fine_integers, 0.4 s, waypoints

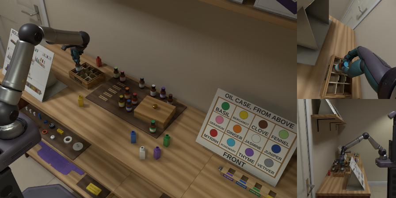R 640 189 144, 0 0 -100, 35 94 0, 14, tips 15 32 124, 24 60 125, 6 61 125, -10 42 56, -22 41 51. Base. Camera -330 -1042 1207, 60 43 -67, 59 -80 2
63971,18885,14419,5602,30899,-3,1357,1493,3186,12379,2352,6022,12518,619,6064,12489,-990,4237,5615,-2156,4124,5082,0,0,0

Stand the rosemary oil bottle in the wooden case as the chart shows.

63987,18663,13680,5608,30900,-5,54,1558,4779,11881,2199,5193,12232,580,5272,12119,-1038,4186,5675,-2117,4125,5078,3,15,0
